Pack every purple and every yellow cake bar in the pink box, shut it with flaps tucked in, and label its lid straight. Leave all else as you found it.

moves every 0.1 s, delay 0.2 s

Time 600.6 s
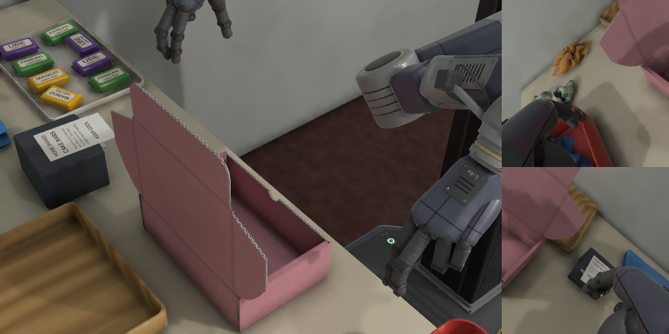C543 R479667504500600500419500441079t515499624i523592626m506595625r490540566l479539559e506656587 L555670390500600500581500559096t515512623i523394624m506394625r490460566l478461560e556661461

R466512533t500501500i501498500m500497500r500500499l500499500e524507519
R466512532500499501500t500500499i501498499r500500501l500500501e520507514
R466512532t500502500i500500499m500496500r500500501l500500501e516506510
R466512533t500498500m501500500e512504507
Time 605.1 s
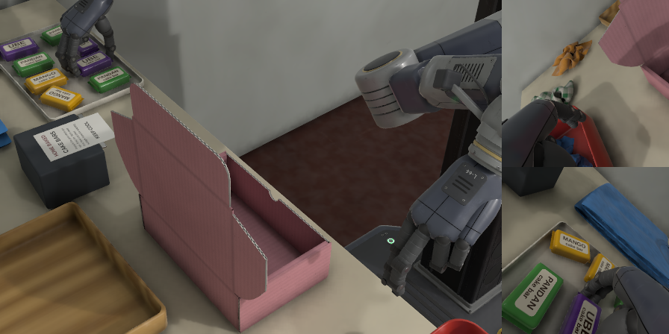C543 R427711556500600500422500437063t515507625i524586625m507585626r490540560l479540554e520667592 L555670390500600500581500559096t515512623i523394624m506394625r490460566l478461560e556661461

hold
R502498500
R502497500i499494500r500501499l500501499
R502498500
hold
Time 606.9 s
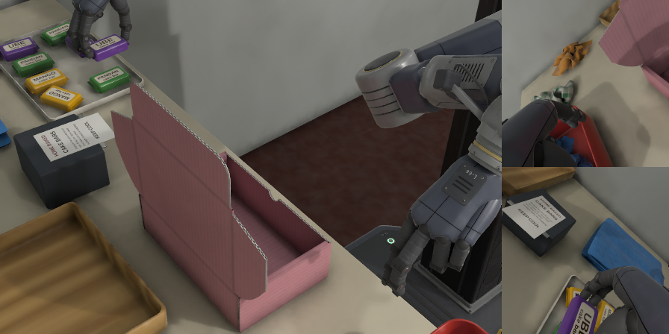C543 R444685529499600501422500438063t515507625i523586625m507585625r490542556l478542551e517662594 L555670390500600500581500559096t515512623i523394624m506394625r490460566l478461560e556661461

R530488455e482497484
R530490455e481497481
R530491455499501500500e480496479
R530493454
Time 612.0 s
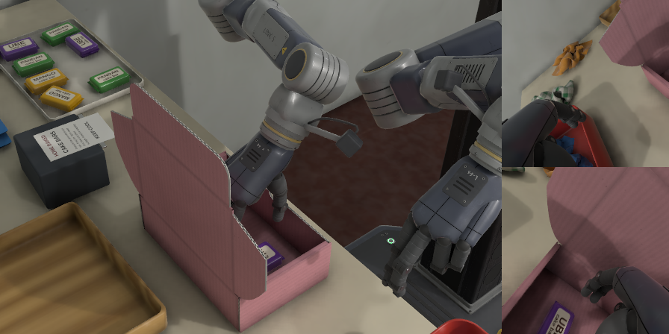C543 R501690432500600500420500440074t515502624i524591625m507591625r490540566l479539560e497657519 L555671390500600500581500559096t515512623i523394624m506394625r490460566l478461560e556661461

R475481541e488500539
R473488543500501500500e491502544
R471492544e494502546
R470495543
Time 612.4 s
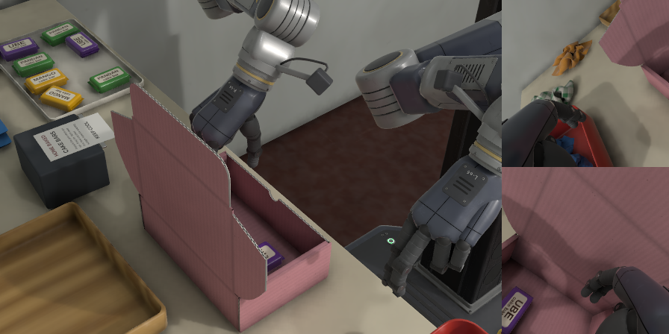C543 R490682450499600499419499441073t515502624i524591625m507591625r490540566l479539560e492656535 L555670390500600500581500559096t515512623i523394624m506394625r490460566l478461560e556661461

R470496542500500501500
R469497541e505503545
R468498541
R467499541
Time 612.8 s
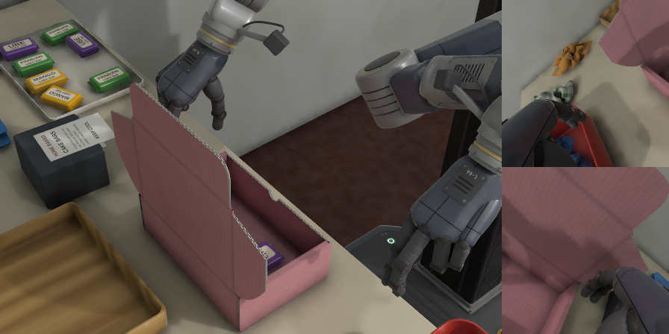C543 R478681466499600499419498441073t515502624i524591625m507591625r490540566l479539560e493658556 L555670390500600500581500559096t515512623i523394624m506394625r490460566l478461560e556661461

R466500540500501500500
R465500539e512500532
R465500538e511497529
R465501538e511498525
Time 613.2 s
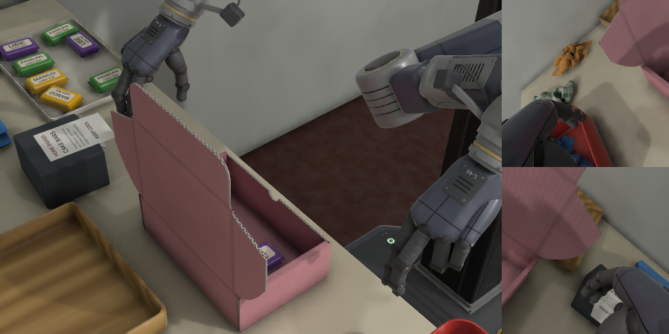C543 R463681484499600499419498442073t515502624i524591625m507591625r490540566l479539560e499659572 L555670390500600500581500559096t515512623i523394624m506394625r490460566l478461560e556661461

R465501539500501500500e511499521
R465501538e509498518
R465502538e508497515
R465503538e506496512
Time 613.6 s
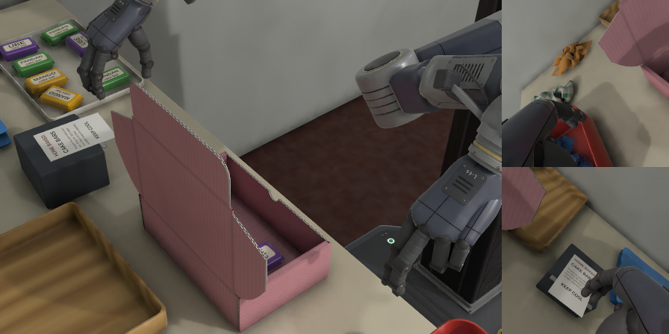C543 R446682503499600499418499442073t515502624i524591625m507591625r490540566l479539560e504659582 L555670390500600500581500559096t515512623i523394624m506394625r490460566l478461560e556661461

R464502537
R465503537501501500500
R465503537
R465503537e496491502
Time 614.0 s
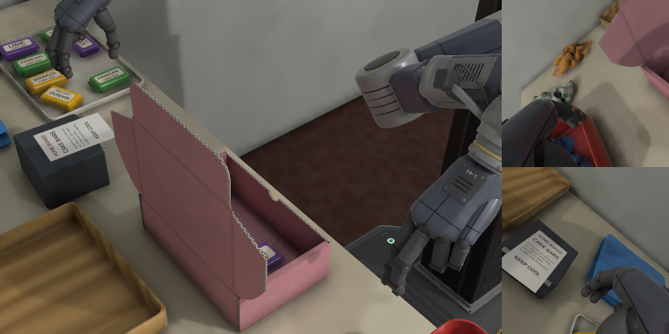C543 R430683520500600500418500443073t515502624i524591625m507591625r490540566l479539560e506657586 L555670390500600500581500559096t515512623i523394624m506394625r490460566l478461560e556661461

R465504537e494490500
R465505537e492490497
R467506535500501500500
R474507527
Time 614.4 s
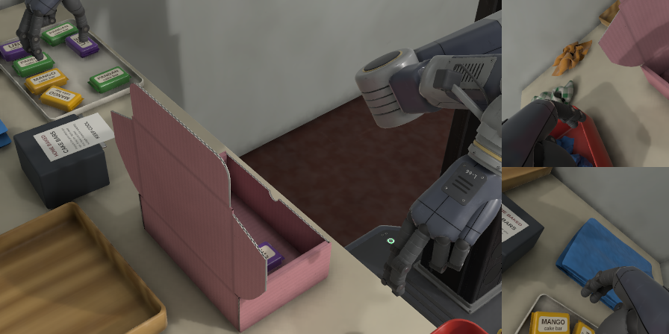C543 R416686535500600499418500443073t515502624i524591625m507591625r490540566l479539560e503653586 L555670390500600500581500559096t515512623i523394624m506394625r490460566l478461560e556661461

R484508518
R493505509501500501500
hold
hold
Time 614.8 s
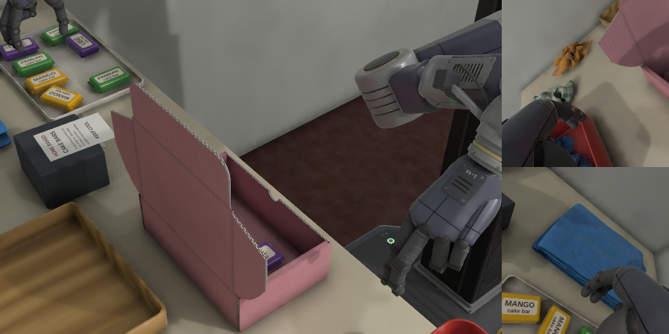C543 R408689544500600500418500443073t515502624i524591625m507591625r490540566l479539560e501651584 L555670390500600500581500559096t515512623i523394624m506394625r490460566l478461560e556661461

R502499500
hold
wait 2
R502499499
hold
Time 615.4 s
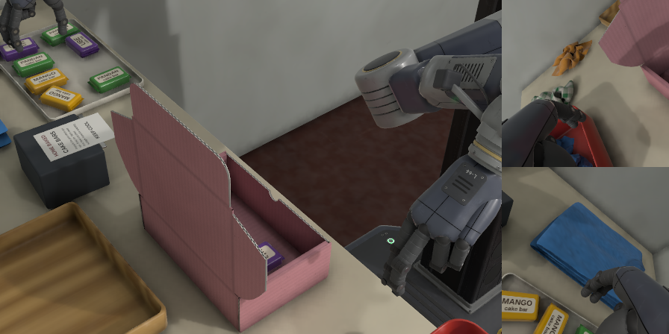C543 R408689544500600500418500443073t515502624i524591625m507591625r490540566l479539560e501651584 L555670390500600500581500559096t515512623i523394624m506394625r490460566l478461560e556661461

hold
hold
R502507498t500501500m500499500
R502516497
R502528495
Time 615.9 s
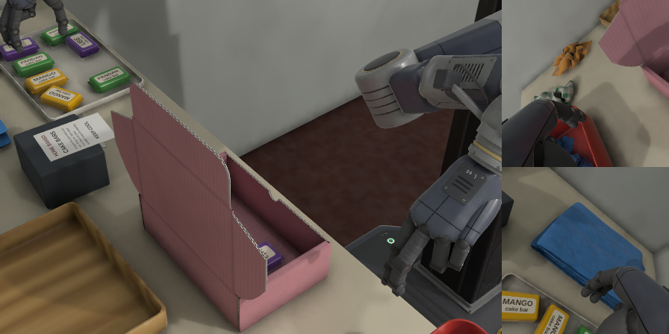C543 R408690544500600500418500443073t515502624i524591625m507591625r490540566l479539560e501652584 L555670390500600500581500559096t515512623i523394624m506394625r490460566l478461560e556661461

R501535495500499500500e502512492
R501533496
R502526499
R502520500
